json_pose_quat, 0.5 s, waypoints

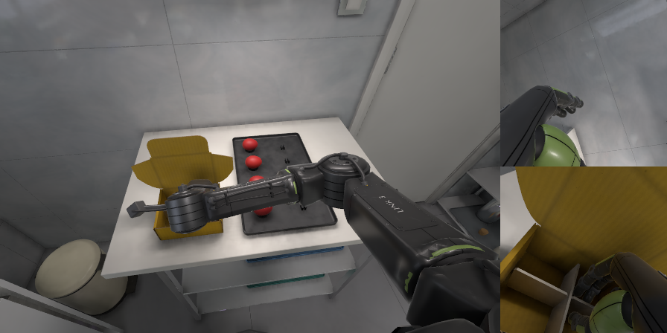R 463 38 856, 12 1 -99, 98 -18 11, 18, tips 15 30 125, 23 64 125, 6 63 125, -10 41 63, -22 40 58. L 272 466 1201, 72 -68 11, -68 -67 31, 96, tips 15 12 123, 21 -106 124, 4 -106 125, -13 -107 122, -28 -104 102. Base. Head -13 46. Camera 100 -16 1374, 68 -16 -72, -23 -97 0
{"right": {"position": [0.463, 0.038, 0.856], "rotation": [0.035, 0.767, 0.639, 0.048], "gripper": 0.018, "thumb": [0.015, 0.030, 0.125], "index": [0.023, 0.064, 0.125], "middle": [0.006, 0.063, 0.125], "ring": [-0.010, 0.041, 0.063], "little": [-0.022, 0.040, 0.058]}, "left": {"position": [0.272, 0.466, 1.201], "rotation": [0.382, 0.649, -0.144, 0.641], "gripper": 0.096, "thumb": [0.015, 0.012, 0.123], "index": [0.021, -0.106, 0.124], "middle": [0.004, -0.106, 0.125], "ring": [-0.013, -0.107, 0.122], "little": [-0.028, -0.104, 0.102]}, "base": [0.000, 0.000, 0.000], "head": [-0.231, 0.803]}

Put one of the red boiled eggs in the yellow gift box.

{"right": {"position": [0.452, 0.019, 0.915], "rotation": [0.045, 0.766, 0.638, 0.061], "thumb": [0.015, 0.031, 0.124], "middle": [0.006, 0.064, 0.125], "ring": [-0.010, 0.041, 0.065], "little": [-0.022, 0.039, 0.059]}, "left": {"position": [0.273, 0.466, 1.201], "rotation": [0.382, 0.649, -0.145, 0.642]}}
